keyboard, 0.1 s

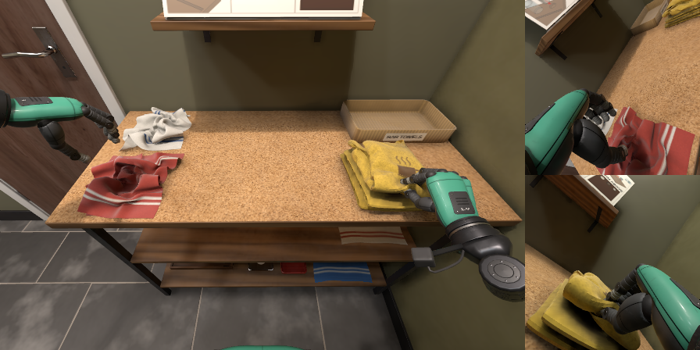R 329 372 316, -1 64 77, -1 -77 64, 0, tips 19 34 124, 21 49 125, 3 46 125, -13 47 122, -28 49 109. L -342 292 348, 11 98 14, -62 18 -76, 50, tips 15 -14 124, 21 -79 125, 4 -79 125, -13 -80 121, -28 -82 109. Base. Head 0 38. Camera 1256, 0 74 68, 100 0 0

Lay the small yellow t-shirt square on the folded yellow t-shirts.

R> a1 f4 s4
